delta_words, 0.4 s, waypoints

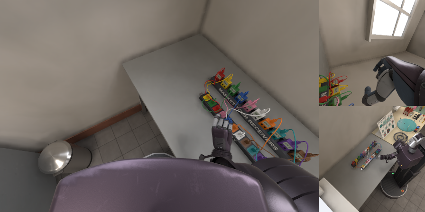R 243 470 178, 48 26 84, -41 -78 47, 29, tips 13 11 91, 13 68 91, 6 37 62, -9 34 56, -18 33 50. Base. Head 0 63. Camera 1434, 0 89 46, 100 0 0

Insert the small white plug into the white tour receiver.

R left 12 up 45 away 20 open 30t502480513i500521512m500499499l501500499 B500500500 E501500
